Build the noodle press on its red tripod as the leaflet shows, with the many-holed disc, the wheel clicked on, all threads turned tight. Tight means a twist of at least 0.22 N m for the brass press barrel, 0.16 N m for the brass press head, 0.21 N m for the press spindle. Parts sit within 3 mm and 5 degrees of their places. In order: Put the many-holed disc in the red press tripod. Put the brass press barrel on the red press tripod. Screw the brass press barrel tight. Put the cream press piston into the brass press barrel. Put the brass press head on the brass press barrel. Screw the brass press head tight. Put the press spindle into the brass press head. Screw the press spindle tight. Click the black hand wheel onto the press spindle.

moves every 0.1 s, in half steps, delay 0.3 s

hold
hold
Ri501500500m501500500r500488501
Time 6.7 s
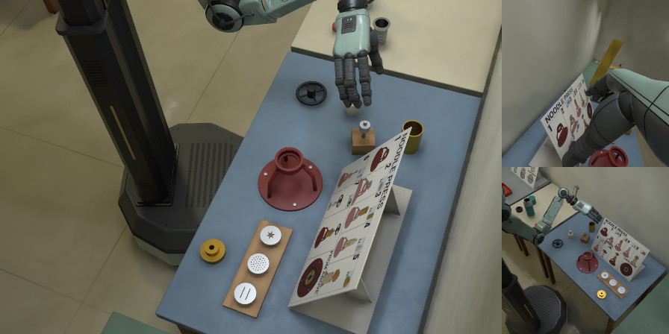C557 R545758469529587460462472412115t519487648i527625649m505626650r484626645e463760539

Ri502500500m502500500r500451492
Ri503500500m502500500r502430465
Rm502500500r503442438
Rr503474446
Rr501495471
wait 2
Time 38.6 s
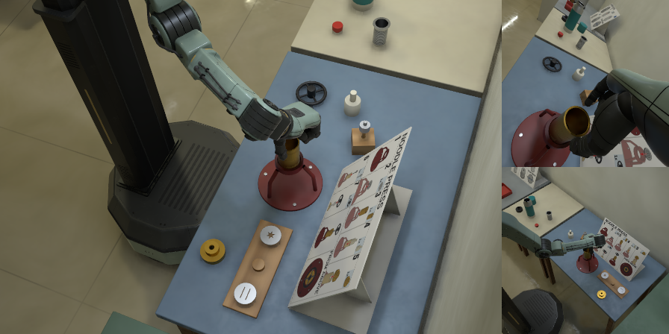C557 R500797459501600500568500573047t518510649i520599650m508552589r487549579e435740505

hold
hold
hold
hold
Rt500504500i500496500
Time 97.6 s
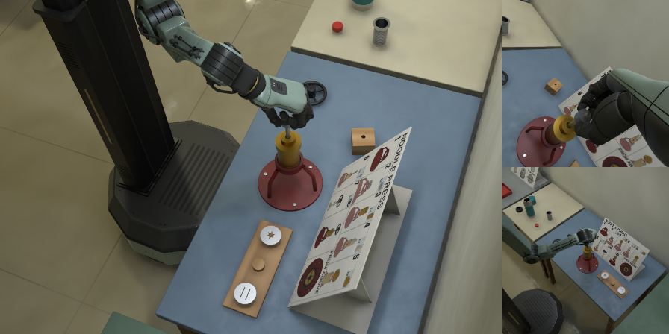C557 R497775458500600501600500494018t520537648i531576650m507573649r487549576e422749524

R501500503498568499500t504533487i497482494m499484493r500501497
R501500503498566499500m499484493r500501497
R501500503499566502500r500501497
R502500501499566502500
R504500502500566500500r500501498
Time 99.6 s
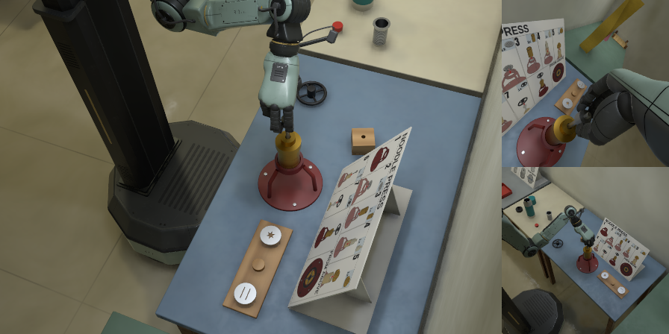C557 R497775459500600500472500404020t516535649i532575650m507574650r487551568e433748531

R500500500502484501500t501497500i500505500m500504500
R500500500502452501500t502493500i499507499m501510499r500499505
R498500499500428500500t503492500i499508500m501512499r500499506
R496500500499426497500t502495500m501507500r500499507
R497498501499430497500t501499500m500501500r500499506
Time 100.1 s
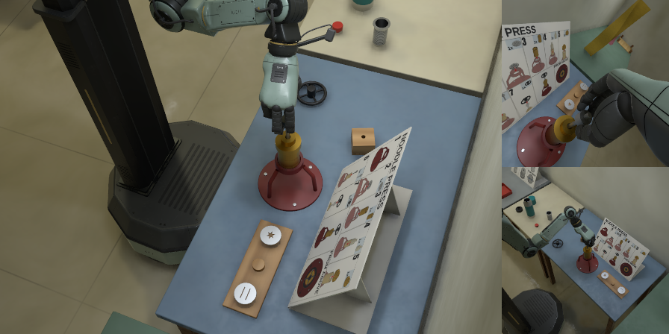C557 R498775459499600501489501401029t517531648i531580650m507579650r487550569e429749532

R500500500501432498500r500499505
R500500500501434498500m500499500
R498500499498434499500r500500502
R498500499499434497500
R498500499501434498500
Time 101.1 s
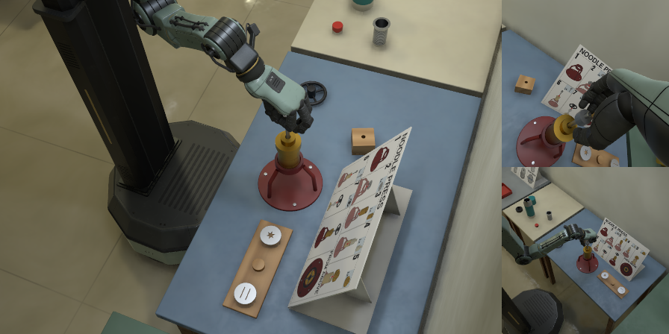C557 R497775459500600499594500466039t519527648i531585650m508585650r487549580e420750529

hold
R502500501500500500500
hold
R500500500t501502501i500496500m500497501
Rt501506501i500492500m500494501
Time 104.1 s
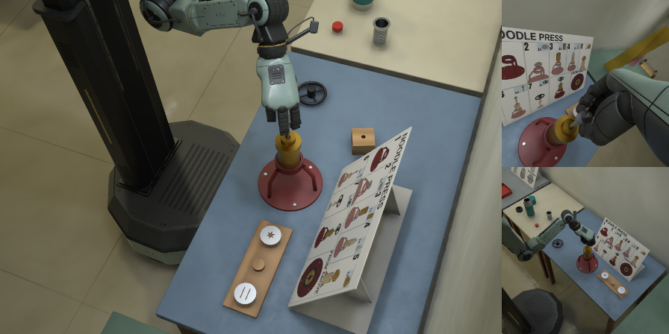C557 R498775459501600500502500400015t511538647i532571650m507574650r486552567e426750533

R498498499499526502500t520534486i495483493
R498498499499516502500
Rt522534486
hold
hold
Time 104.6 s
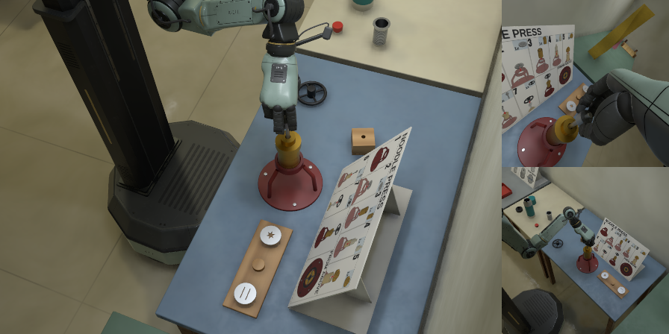C557 R498775459500600499481499402015t511538647i532571650m507574650r486552567e430749532

R498498499502498501500t516525491i497487495m500488494
R500498500502494501500t505507499i499496499m500497499
R500498500500494500500t499500500i500499500m500501500
R500500500500492500500t499500500i499500500m500501500
R500500500500492500500t500500499i499500500m500501500
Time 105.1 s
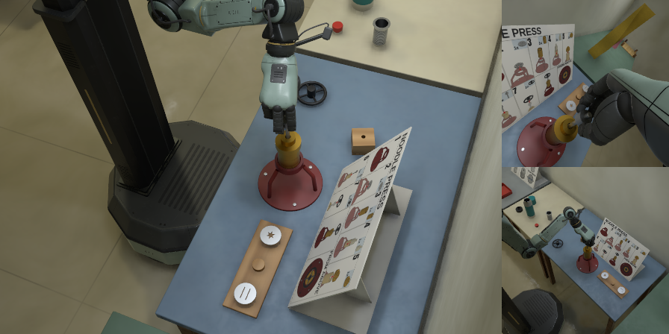C557 R497775459500600500484500401017t513537648i532572650m507574650r486552567e430749532

R500496500500492500500i500501500m500501500
R500474500500494500500t501498499i500503499m500504500
R500450500t503494500i500508499m500508500r500498504
R500442500t506490501i499512499m501510500r501497507
R499452502t506490501i499511500m501510500r501497508
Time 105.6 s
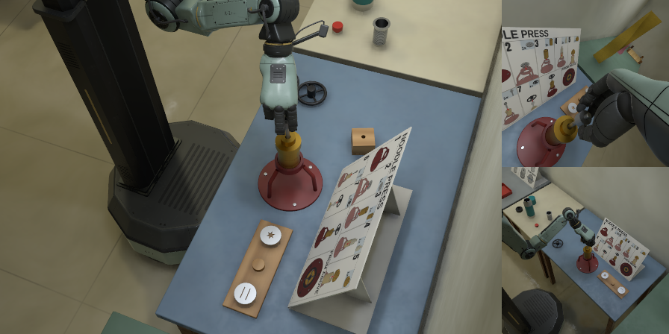C557 R497772459500600500491500400022t512535647i532575650m507577650r486552567e429749532

R500472500t504493501i499508500m501508500r500499507
Rm501504500r500500505
hold
Rt501500500r500500502
Rt501500500
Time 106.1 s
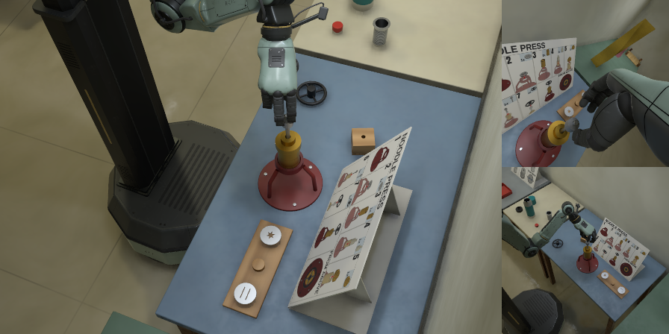C557 R497762459500600500491500400048t518523649i531589650m508590650r486548578e433748529

Rt501496501i499505502m499495497
Rt500485502i496517503m498479485
Rt500474501i495528501m499465462
Rt500472498i493527497m500471452
Rt501480497i493517496m502486460
Ri494507497m501497483
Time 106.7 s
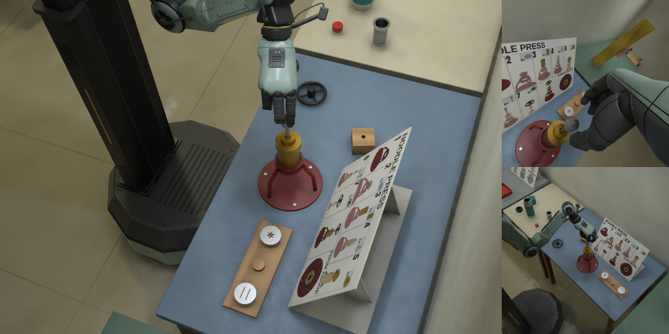C557 R497762459500600500491500400061t519507651i527608653m506566632r486548580e433748529

Rt500496499m500499493
Rm500500496
hold
R504496502498496499500t500506501i500492502
R521488503492484494500t500509501i500489502
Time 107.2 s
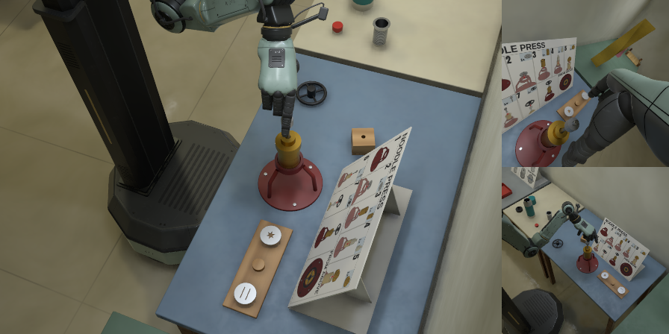C557 R497762459500600500491500400082t520487648i519625648m508552592r486548580e433748529

R538478503482470490500t500511500i500487501
R549472504475462487500t500511500i500489500
R555468504472456485500t500511500i500490500
R557468505472454485500t500511500i500490500
R556470503472454483500t500511500i500489500
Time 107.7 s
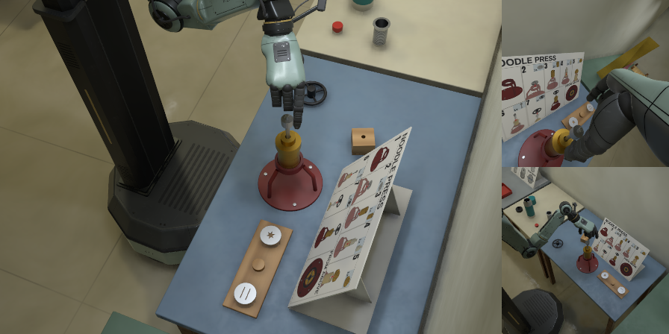C557 R505758459507599489511488401062t520500648i519610650m508553590r486548580e430749532

R552476505472454483500t500511500i500489500
R546480509472454483500t500511500i500489500
R539490515473452486500t500510500i500490500
R531500520474452489500t500509500i500495500
R523508523474454491500t500503500i500495500
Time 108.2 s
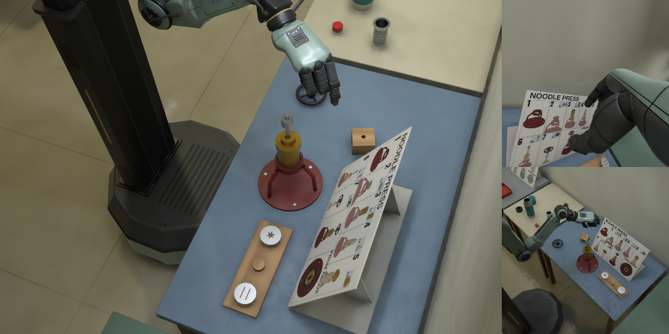C557 R521750460529591471548460422037t520517649i519593650m508553590r486548580e421751537

R517516527475456491500t500502500
R509522528479462493500t500503500
R502524529482466496500t500505499i501494499m500500499
R499526528483466499500t499500500i500499500m500500499
R495532531483468499500t500499500i500499500m499500500
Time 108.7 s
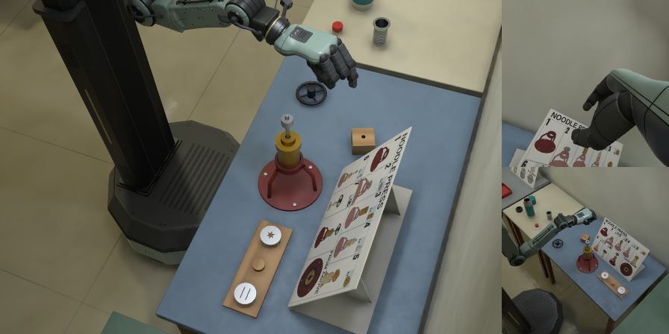C557 R528752467548581467570442459025t520525649i520586650m508552590r486548580e412752542

R492536534483468499500t500500501i500502500m500500501
R491538535482468501500t500501500i499501500
R488542538484468502500
R486546542484468502500
R485548544481466503500
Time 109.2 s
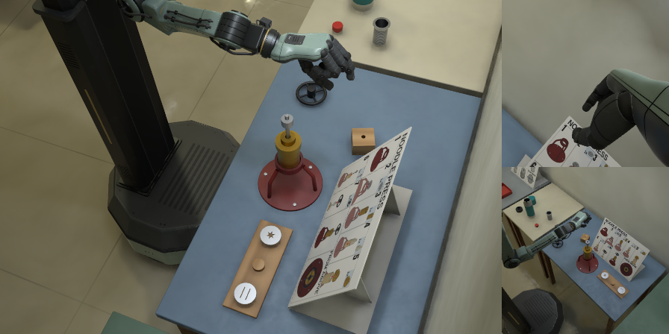C557 R527761476558576470578438494022t520527649i520584650m508552590r486548580e406752547

R482552547479462504500
R479560552478458506500
R480564557476456505500
R478568560474454504500
R477570562473452506500
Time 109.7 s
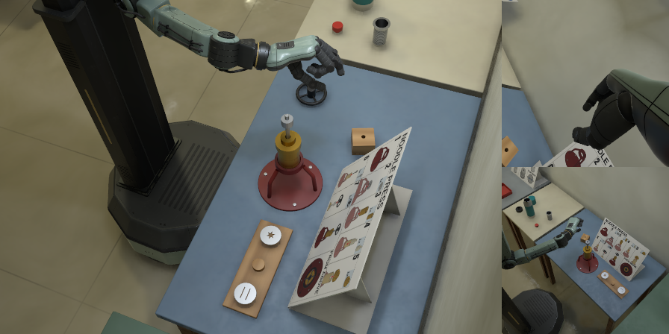C557 R522775489565572476575443533022t520527648i520585650m508552590r486548580e403752550

R479568563473450508500
R479568563473450508500
R477570562473450508500
R477570562473450508500
R477568562475452507500
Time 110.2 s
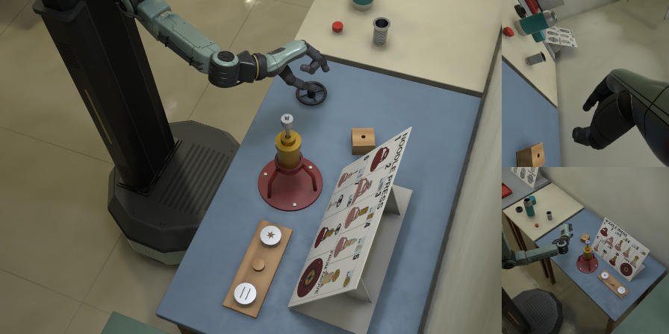C557 R517793507571569488552460576022t520527648i520585650m508552590r486548580e404752549

R479568563474452508500
R480568561473452508500
R481566557473454506500
R485566554477458507500
R496560540484470506500
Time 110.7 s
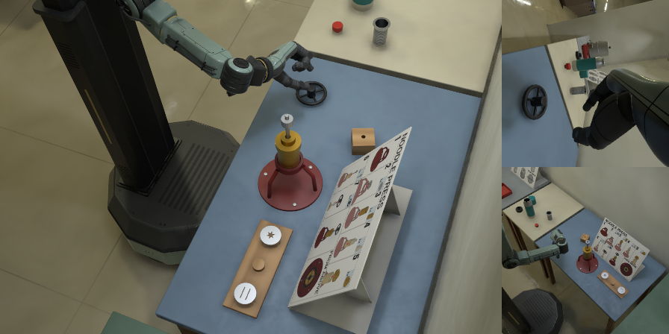C557 R511812525570571502512486598022t520527648i520585650m508552590r486548580e407752546

R507554523490482502500
R511538509
hold
R500502500
hold
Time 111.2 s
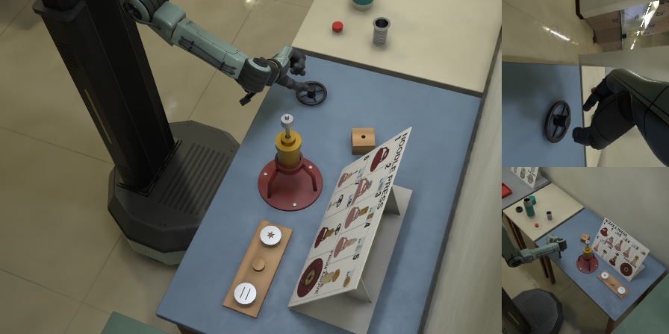C557 R510828535567574508488500599022t520527648i520585650m508552590r486548580e412752543

hold
hold
R511522500
R521542503
R521542503
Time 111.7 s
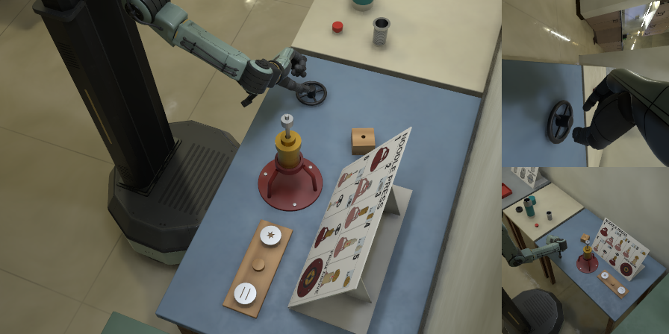C557 R510828535567574508488500599022t520527648i520585650m508552590r486548580e412752543

R515534500
R506518501
R502504501
hold
hold
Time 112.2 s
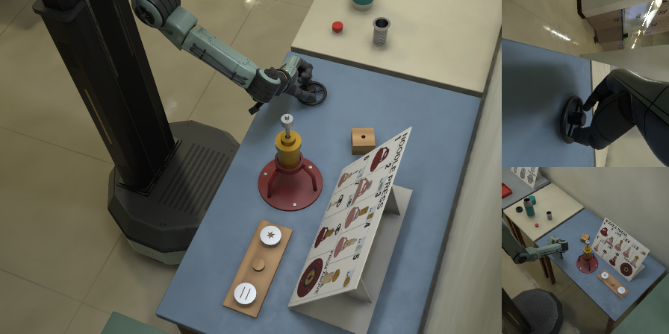C557 R515838535567574508488500599022t520527648i520585650m508552590r486548580e419751539

R500502500t500503500i501496500
Rt500504500i501495500
R500502500t500504500i501495500
Rt500504500i500495500
R500500500t500503500i500495500
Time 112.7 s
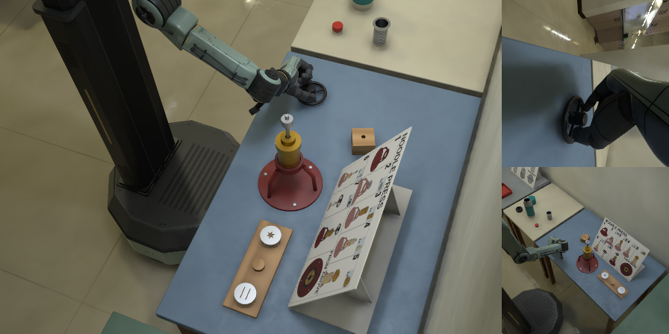C557 R515838535567574508488500599018t520530648i520582650m508552590r486548580e419751539

Rt500503500i500495500
Rt500504500i501495500
Ri500499500
R500496500t500503499i501496499m500500499
R500488500t500509497i501489496m500500497r500500497
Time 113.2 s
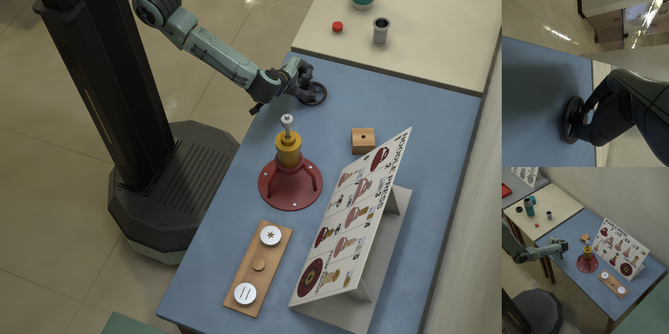C557 R515838535567574508488500599011t520534649i521576651m508552590r486548580e419751538

R500460496t501515495i503483494m500499496r500500496
R499432488500502500500t501517495i502483494m500500496
R491420470500510500500m500500496r500500497
R487418451500516500500m500500496r500500497
R485420439500518500500t502516496i503484495m500500496r500500497
R485422434500518500500m500500496r500501497
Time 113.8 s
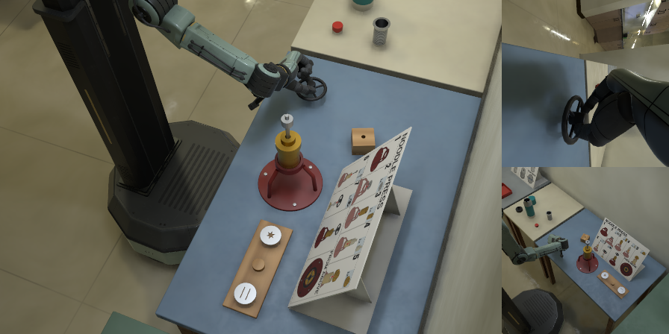C557 R514827533567574507490500599009t520535648i521574649m508552585r486548576e413752542

R485422434500518500500m500500496r500501497
R485422434500520500500
R485424434500520500500i502484495m500501497r500501497
R486424433500520500500
R486424428500522500500
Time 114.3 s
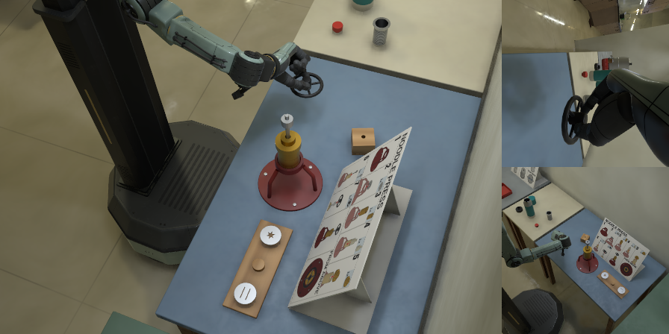C557 R510805515567574495507500600009t520536648i522574650m508552579r486549571e409752544

R484426427500522500500m500501499r500502499
R484430427500522500500
R485430426500522500500
R484432423498522499500
R482434422498522499500
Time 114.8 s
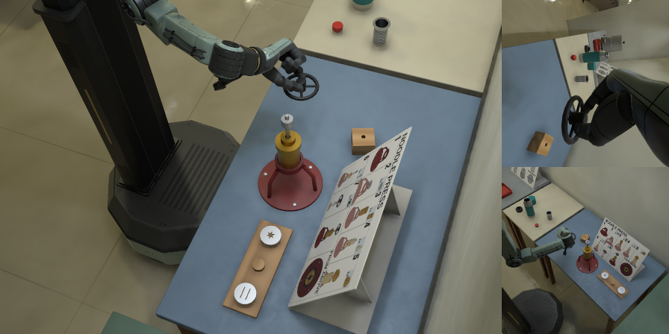C557 R505784496564574483527499596009t520536648i521574650m508554576r486551568e412752541

R482436422500524500500
R482438422500524500500
R483442425500522500500
R484452432500520500500
R489490449498516499500
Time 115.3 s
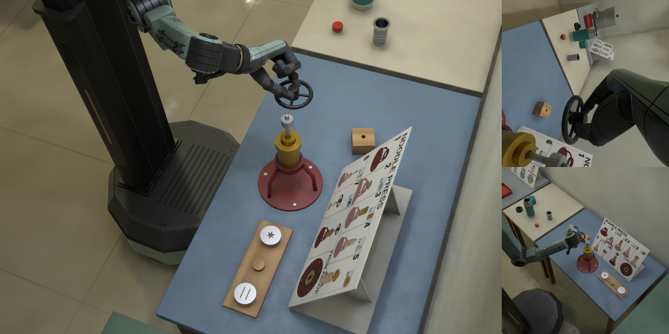C557 R500766474559574469547499588009t520536648i521574650m508554576r486552568e416751531

R494524469498510499500
R496524489
R498508499
hold
R500500500499500502500t503516496
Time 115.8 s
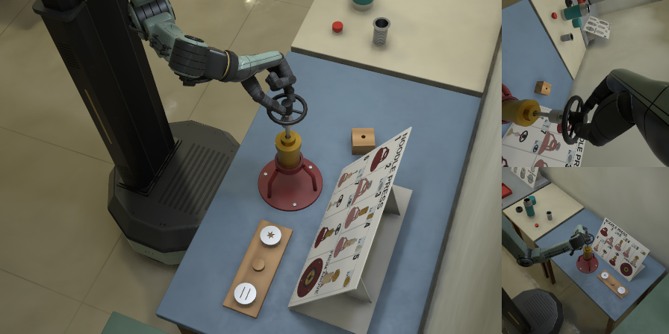C557 R497761459555574461559499581009t520536648i521574650m508554576r486552568e417750526

hold
hold
hold
hold
R500498500
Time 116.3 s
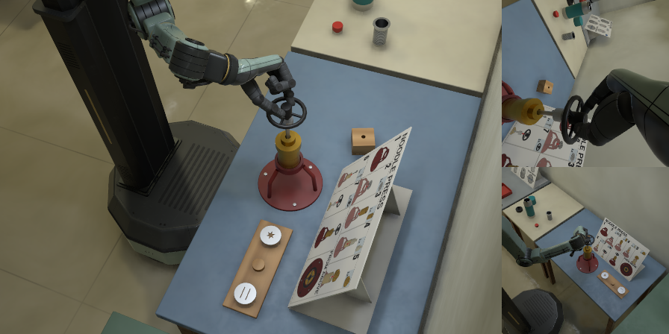C557 R496762459554574461559500581009t521536648i521574650m508554576r486552568e417750526

R500498500
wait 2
R501500503
R500504504499500497500
R500508504
R501510503
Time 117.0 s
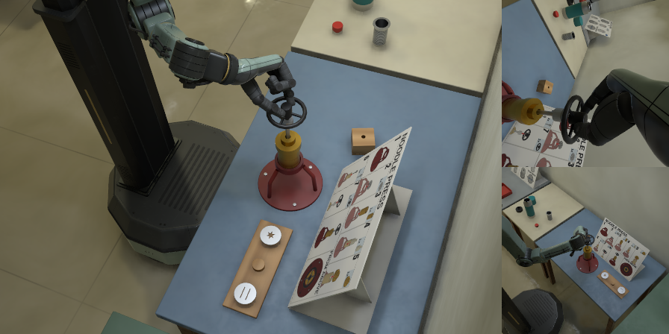C557 R496762459554574461559500581009t521536648i521574650m508554576r486552568e417750526

R500510500
R500512500
R500512500
R499512502
R499510502
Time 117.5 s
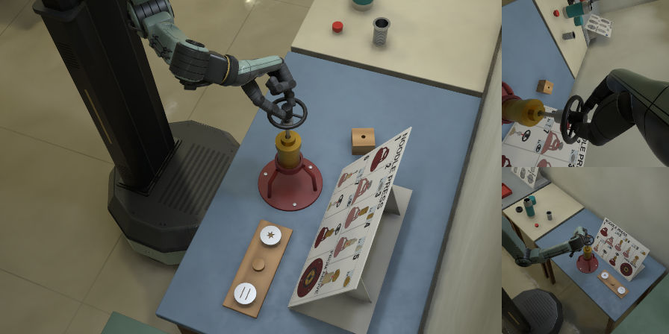C557 R497764460555573460559499581009t521536648i521574650m508554576r486552568e416750528

R500508500
hold
R500500500
R502500501500500500500
hold
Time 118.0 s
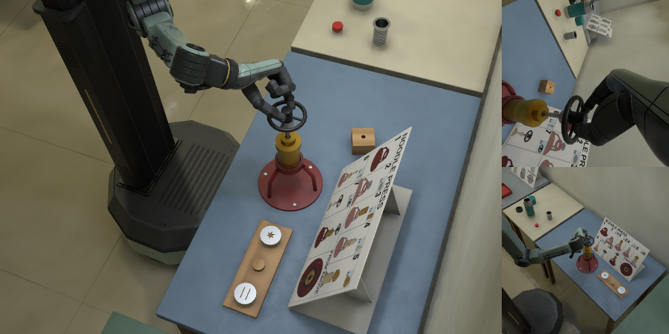C557 R496766460555573460559499581009t520536648i521574650m508554576r486552568e416751529

R500500500
hold
hold
Rt503520493i503481493
R500504500t504531488i505470487r500499500
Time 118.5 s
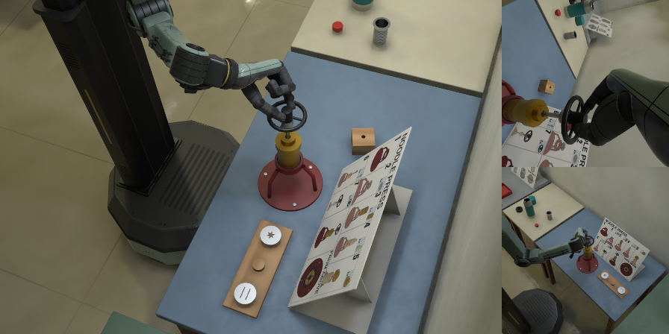C557 R497766460556573460559499581010t520535648i521574650m508554576r486552568e416751529

R502506501t504534487i506468486
R502510501t504534487i505466485
R499516502
R502518501i506467485r500501500
R503522499
R503524499
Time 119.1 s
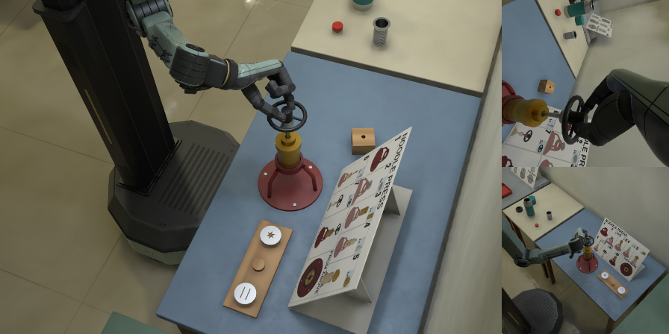C557 R496766460556573460559499581008t519536648i521573650m508554576r486551568e416751529

R503524499
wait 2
R504516502
R502508501
R503500499
R502492501t504534487i506466485
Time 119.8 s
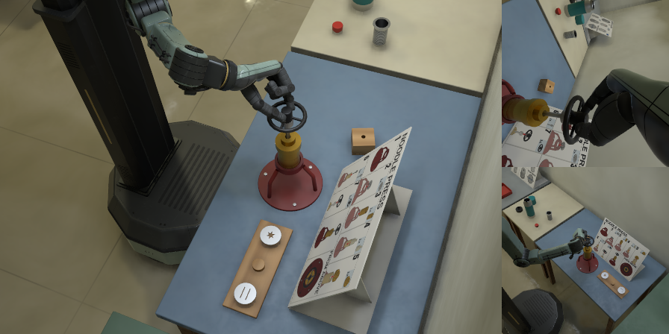C557 R496767460556572460559499581008t518536648i521574650m508554576r486552568e415751529

R502492501
hold
R499494502
hold
Rt501527491i503474490
